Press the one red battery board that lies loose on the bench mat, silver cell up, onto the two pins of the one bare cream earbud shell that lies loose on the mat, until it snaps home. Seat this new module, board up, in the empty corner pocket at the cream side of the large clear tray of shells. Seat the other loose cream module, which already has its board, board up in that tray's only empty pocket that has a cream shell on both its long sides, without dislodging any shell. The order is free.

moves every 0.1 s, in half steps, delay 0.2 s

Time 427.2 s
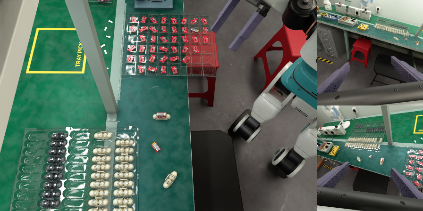C564 R552671391449570450476544587128e580663489 L680705260417553482464473589128e756727316

hold
R500504500 L500504500
R500516500e500516500 L500516500e500516500
R500532500e499534498 L500532500e500534500
R500546500e504542502 L500546500e499544503
R500550500e511542505 L500550500e497546507
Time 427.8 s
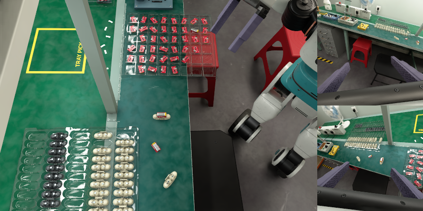C564 R552674391449570450476544587128e581664489 L680708260417553482464473589128e756728317

R500544500e507542503 L500546500e499542503
R500542500e500542500 L500542500e500542500
R500542500e500542500 L500540500e500542500
R500540500e500540500 L500540500e500540500
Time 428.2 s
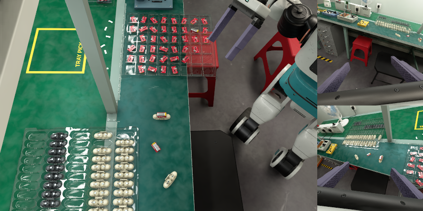C564 R552684391449570450475544586128e582673490 L680718260417553482464473589128e756738318

R500540500e500540500 L500538500e502538499
R500538500e497540499 L500538500e501538497
R500530500e489540495 L500530500e502536492
R500516500e487528492 L500516500e503522491
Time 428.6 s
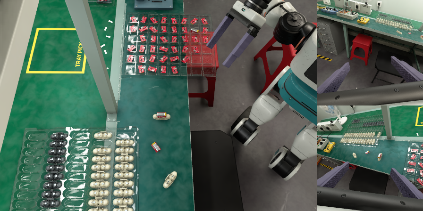C564 R552693391449570450475544587128e582682490 L680727260417553482464473589128e756747318

hold
hold
hold
hold
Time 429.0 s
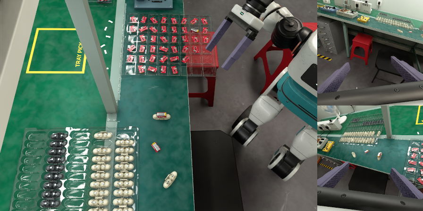C564 R552696391449570450475544586128e580688489 L680730260417553482464473589128e756752316

hold
Re487510494
Re468522485
Re462524479
Re466522482
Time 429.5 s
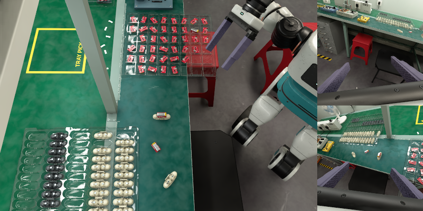C564 R552696391449570450476544587128e579689488 L680730260417553482464473589128e756752316

Re470516479
Re475514483
Re480510487
Re483510489
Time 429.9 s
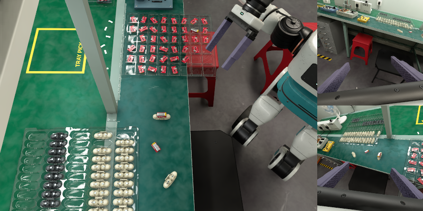C564 R552696391449570450475544586128e572693484 L680730260417553482464473589128e756752316

Re486508490
Re489510491 Le499502496
hold
Re492508491
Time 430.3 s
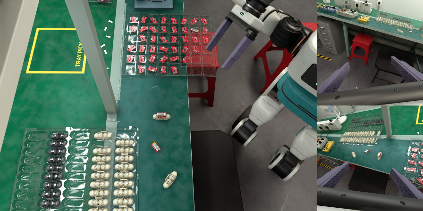C564 R552696391449570450475544587128e569695481 L680730260417553482464473589128e756752316

Re489508491 Le498500501
hold
R500500500e489508491 Le498500501
Re493504493
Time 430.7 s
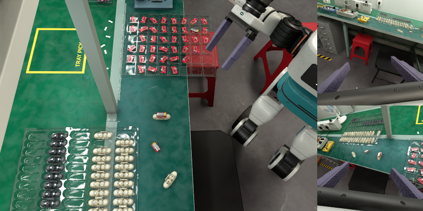C564 R552696391449570450476544587128e567696480 L680730260417553482464473589128e756752316

hold
Re494504494 Le498500501
hold
R492500488502504499460
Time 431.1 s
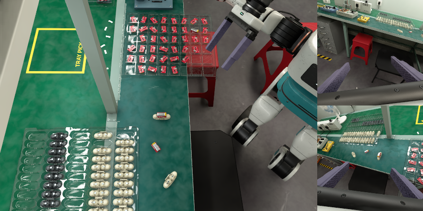C564 R552696391449570450476543587128e565697478 L680730260417553482464473589128e756752316

R476506471504512495460
R459512448507520493460
R448520432511528491500e457416435
R444526422511532491460e460410421
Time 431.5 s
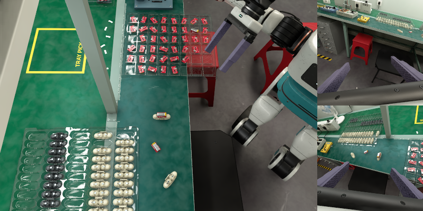C564 R549697388448572453480543588128e562694475 L680730260417553482464473589128e755752316

R444528422509532492478e465420411
R445536424511532491500e468434401
R445540424511532491500
R446542423511532491500
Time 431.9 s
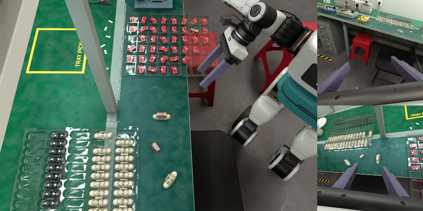C564 R538702372446579472503535593065e554676459 L680730260417553482464473589128e755752316

R448544424509532492500
R448550429509532492500
R449552431511532491500
R449556433511532491500
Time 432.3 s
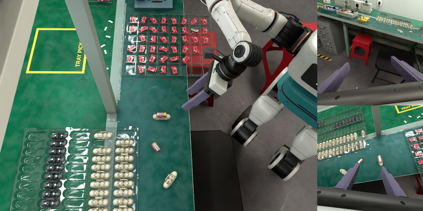C564 R528710358447584490526527593066e549666434 L680730260417553482464473589128e756752316

R450560435509532492500e508512385
R450564442509530492500
R452566450509528492500
R456568459509528492500
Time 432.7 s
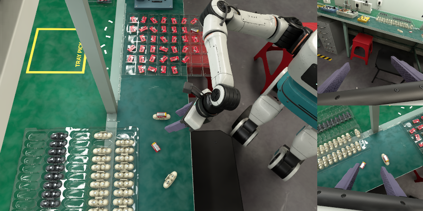C564 R515724341455588513553515584066e549667408 L680730260417553482464473589128e756752316

R463564474507524493500
R468562485506522494500
R471558493504518495500
R477552501503512498500
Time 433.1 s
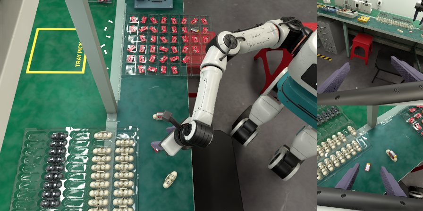C564 R507736333464589527568505573066e554677385 L680730260417553482464473589128e755752316

R484540506502506499500
R491520504
R497506499500500500500
hold
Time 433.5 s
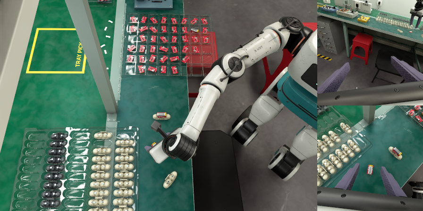C564 R501749333472590534577500564066e558687375 L680730260417553482464473589128e756752316

R500500500
R499508503500502500464
R499528510500506500500
R500546514499508498500
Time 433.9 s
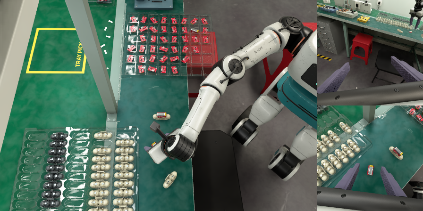C564 R501750333472589534577500564066e559688374 L680730260417553482464473589128e755752316

R499548513499506498500
R499540506498504501500
R500532500
R500522500500502500500
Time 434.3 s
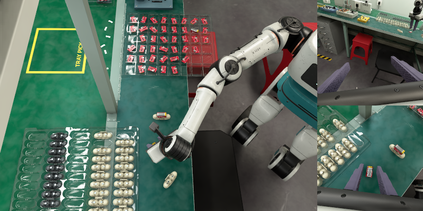C564 R501757335474590535579500561040e557691376 L680730260417553482464473589128e756752316

hold
R502502499
hold
hold
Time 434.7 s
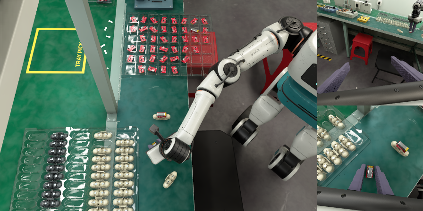C564 R501763335474590535581500559030e557694375 L680730260417553482464473589128e755752316

R500500500500500500470
hold
hold
hold
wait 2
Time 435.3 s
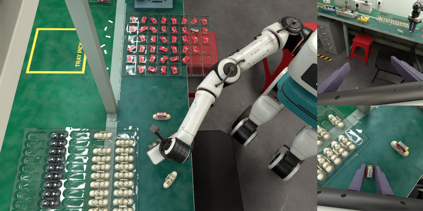C564 R501763335474590535581500559024e557694375 L680730260417553482464473589128e755752316

R500494500500498500500
R500482500500492500500
R499472498500484500500
R500472493500474500500
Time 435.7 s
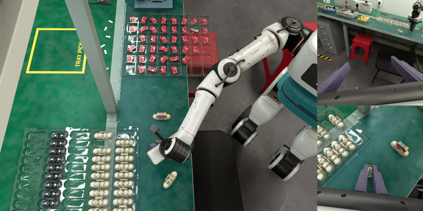C564 R501762335474590535580500560013e557694376 L680730260417553482464473589128e755752316

R502476489499468498500
R504478485499464498500
R504480481500464500500
R506484477500464500500
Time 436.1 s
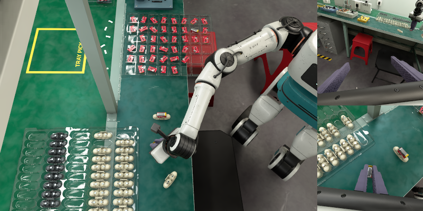C564 R501757334468590530568500573013e553688382 L680730260417553482464473589128e755752316

R508488476500464500500
R509490477500464500500
R508490476500464500500
R510490475499464498500
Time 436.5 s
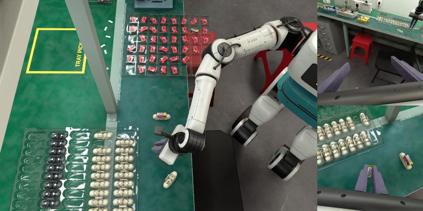C564 R502753329461590520546500589013e551684387 L680730260417553482464473589128e755752316

R508494473499464498500
R508494473500464500500
R510496475500464500500
R511496473500464500500
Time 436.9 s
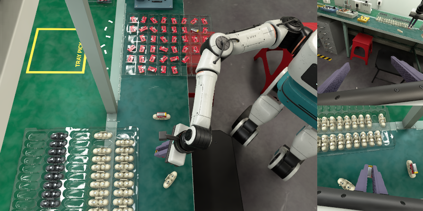C564 R504751323457590508519500598013e549682391 L680730260417553482464473589128e755752316

R510496472500464500500
R510498472500464500500
R511500473498464501500
R513500472497464499500e496494512
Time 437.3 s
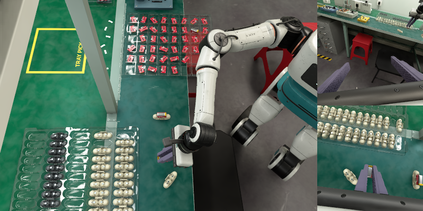C564 R506750318456590497492500600013e548681394 L680730260417553482464473589128e755752316

R511500473499466498500e498494508
R511500473500466500500e497502507
R511504473500464500500
R511504473500464500500
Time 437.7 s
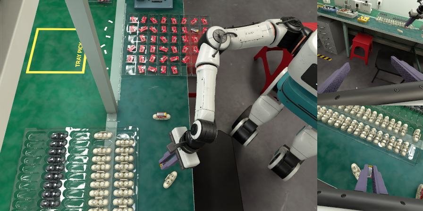C564 R509750312458590485468501595013e548681396 L680730260417553482464473589128e756752316

R512506475500464500500
R512506475500464500500
R512508475499464498500
R512512475499464498500
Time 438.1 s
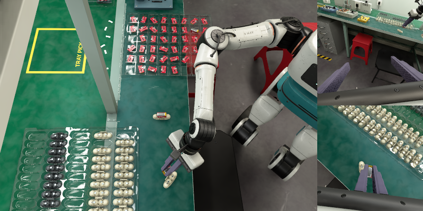C564 R512751306464590474441500581013e547683397 L680730260417553482464473589128e756752316

R510516479498468501500
R507520486498476501500
R504520492500486500500
R502512496
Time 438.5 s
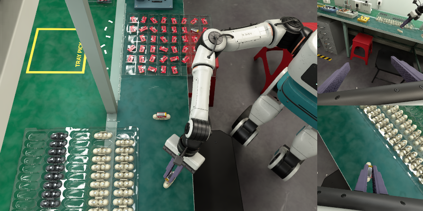C564 R514753301472590466424501565013e546686398 L680730260417553482464473589128e756752316

R502504499
hold
hold
R499504503500502500500
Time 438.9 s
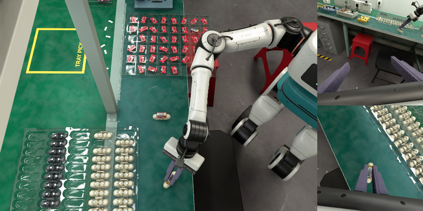C564 R515756300475590464418501558013e546688398 L680730260417553482464473589128e756752316

R499508506501504502500
R499508506
R499506503
R500504500
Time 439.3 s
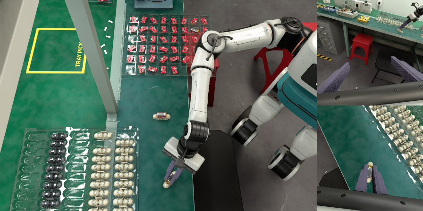C564 R515757300474590465419500559013e546688398 L680730260417553482464473589128e756752316

hold
R500502500
R500502500
R500504500
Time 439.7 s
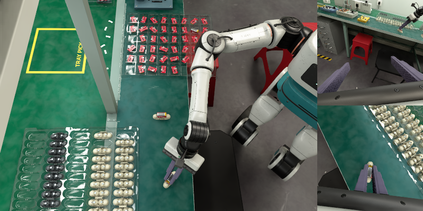C564 R515758300474590465419500559013e546688398 L680730260417553482464473589128e756752316

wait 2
R500508500
R501514502502500499500
R501520502
R501526502
R501530502502500496500
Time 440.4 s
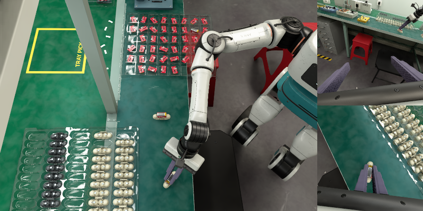C564 R515758300473590465419499559013e546689398 L680730260417553482464473589128e756752316

R502534503
hold
hold
R501540504505500497500
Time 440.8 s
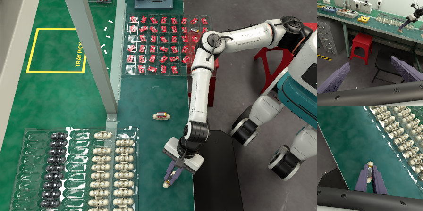C564 R515758300474590464420500559013e546689398 L680730260417553482464473589128e755752316

R501544504
R502548506
R502550506507500496500
R502550506
hold
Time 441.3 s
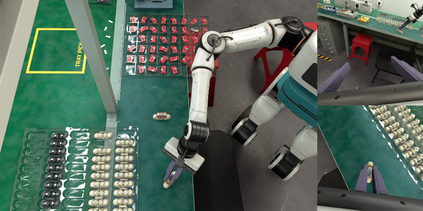C564 R515759300473589464420500559013e545689398 L680730260417553482464473589128e755752316

hold
hold
R503534505505500497500
R502522503
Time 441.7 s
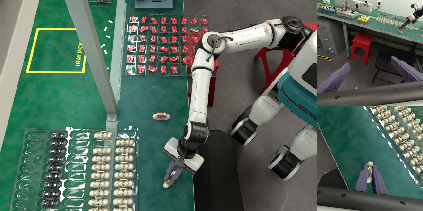C564 R515759300473589464420500559013e546690398 L680730260417553482464473589128e755752316

R501512502503500498500
R501498502502500499500
R501478502
R500458500
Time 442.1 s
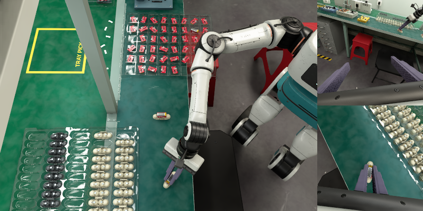C564 R515759300473590464420500559013e546689398 L680730260417553482464473589128e756752316

R500466500
hold
hold
hold
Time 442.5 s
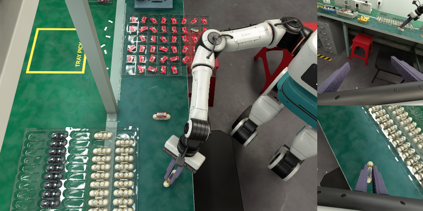C564 R515753300474590465420500559013e546687398 L680730260417553482464473589128e756752316

R488486511500508500500
R473474525500518500500
R457472540500528500500
R444480554500532500500e497480524
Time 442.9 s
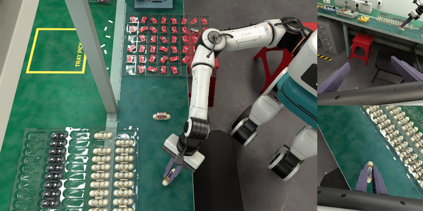C564 R513751302472590466422500563013e546686398 L680730260417553482464473589128e756752316

R438486558500534500500
R439490560500534500500
R439496560501534502500
R436496559501534502500
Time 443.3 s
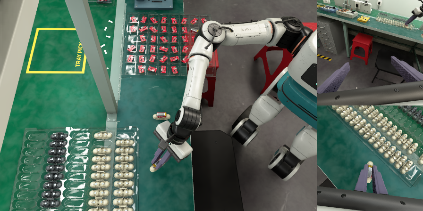C564 R503747312466590472437500578013e545682403 L680730260417553482464473589128e756752316

R437498561500534500500
R439500560500534500500
R439504560500534500500
R439506560501534502500
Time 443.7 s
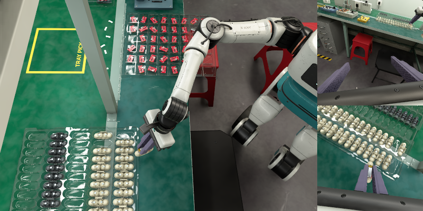C564 R487746327460590483462500592013e544682407 L680730260417553482464473589128e755752316

R439508560501534502500
R444512556500532500500
R457520543500524500500
R471524529501514502500
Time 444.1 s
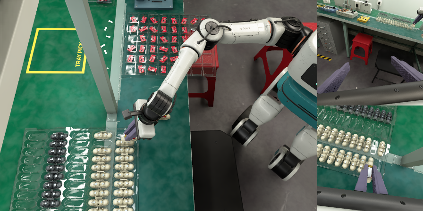C564 R475747338457590493484500599013e544684407 L680730260417553482464473589128e755752316

R486516514
hold
R500498500498500501500
hold
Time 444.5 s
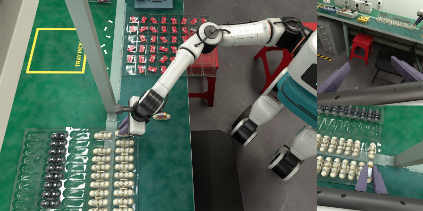C564 R468752345456590499496500600013e544687406 L680730260417553482464473589128e755752316

hold
hold
R500506500
R500512500501500497500
R500520500
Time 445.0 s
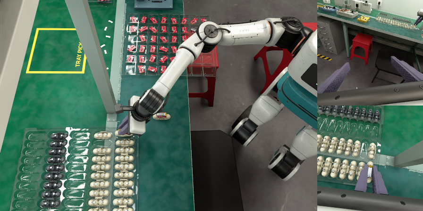C564 R468751345456590498496500600013e544687407 L680730260417553482464473589128e755752316

R502522499
R500522500
R500518500
R500512500
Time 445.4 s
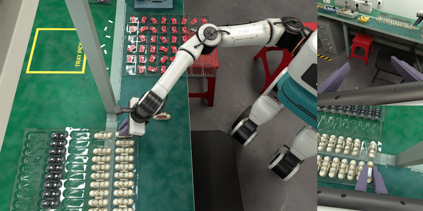C564 R469755345457590498496500600013e543688406 L680730260417553482464473589128e755752316

R500506500
hold
hold
hold
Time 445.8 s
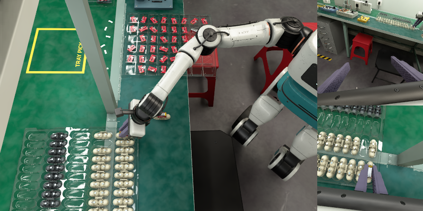C564 R468758345457590498496500600013e543690406 L680730260417553482464473589128e755752316

R500500500500500500510
R500500500500500500509
hold
hold
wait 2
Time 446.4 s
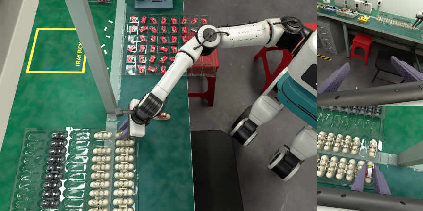C564 R468758345457590498496500600023e543690406 L680730260417553482464473589128e755752316

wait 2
R500488500
R504476502501500502540
R524464511501502509540
R548460521500502514540
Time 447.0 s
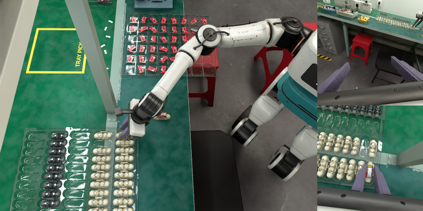C564 R468757345457590498496500600022e543689406 L680730260417553482464473589128e755752316

R566464531498500518540e497464586
R578474537499500520539e502470583
R587484541500502522500e505482573
R592488545500502522500e506492560
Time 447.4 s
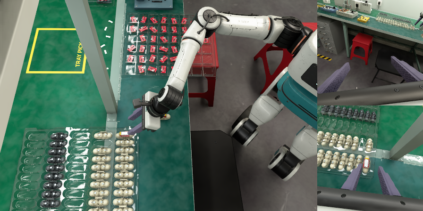C564 R480748350446584498496500600060e543683419 L680730260417553482464473589128e755752316

R595494545500502522500e507496550
R594498548501502523500
R579504543502502521500
R558512536502502513500
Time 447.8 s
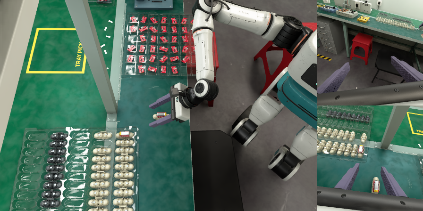C564 R500746360432573498497501600066e544680434 L680730260417553482464473589128e756752316

R533514524502502506500
R512508511
hold
hold
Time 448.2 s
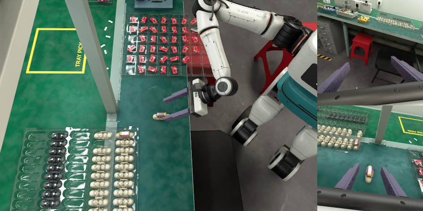C564 R510748366426567498498500600066e544682438 L680730260417553482464473589128e755752316

R499502498500500500463
R484516498501500494500
R471530500501502487500
R475534502501502487500
R487532502499500491500
